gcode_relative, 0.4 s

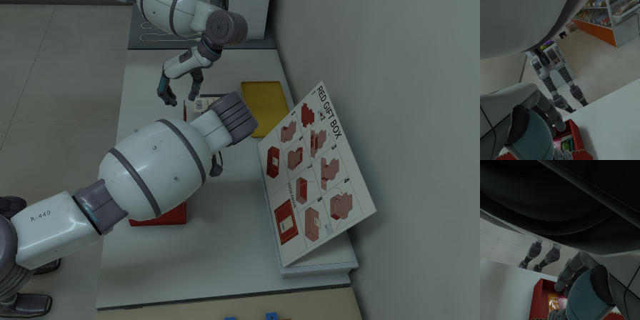R 732 -198 259, -1 1 -100, -93 36 1, 32, tips 21 32 153, 30 84 154, 6 84 154. L 757 102 258, -1 0 -100, 99 11 -1, 33, tips 22 -31 153, 30 -84 154, 6 -85 154. Base. Camera 768 -699 953, 14 62 -77, 99 -13 8

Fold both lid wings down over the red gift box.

T1 G91 G1 X9.3 Y-4.1 Z-3.7 A0.1 B0.0 C9.1 S32.1
